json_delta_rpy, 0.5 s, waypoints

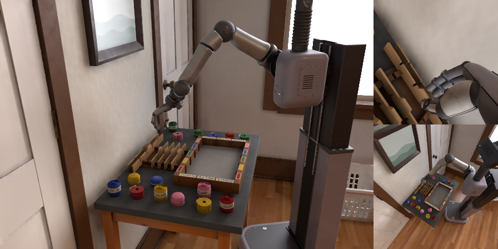R 599 -122 160, -1 1 -100, 98 -22 -1, 14, tips 12 26 105, 18 53 106, 3 52 105, -10 53 102. Base. Camera 659 1192 679, -12 -92 -36, -99 14 -2

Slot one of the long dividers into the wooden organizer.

{"arm": {"position": {"x": 82.1, "y": -67.7, "z": -68.7}, "rotation": {"roll": -0.4, "pitch": -0.3, "yaw": -11.3}, "thumb": {"thumb_x": 0.1, "thumb_y": -0.3, "thumb_z": 0.1}, "index": {"index_x": 0.0, "index_y": 0.2, "index_z": 0.2}, "middle": {"middle_x": 0.0, "middle_y": -0.4, "middle_z": -0.2}, "ring": {"ring_x": 0.0, "ring_y": 0.5, "ring_z": 0.0}}, "base": {"forward": -0.1, "left": 0.1, "turn_left": 0.0}}
